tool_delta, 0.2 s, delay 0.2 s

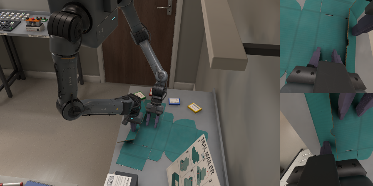R -30 1126 1027, 0 100 0, 95 0 -32, 0. L 74 1148 1081, -19 82 -55, -95 0 33, 40. Base. Camera 1169, 0 64 77, 100 0 0

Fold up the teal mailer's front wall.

R453435453500499500500 L496502508500499500501 B500500500
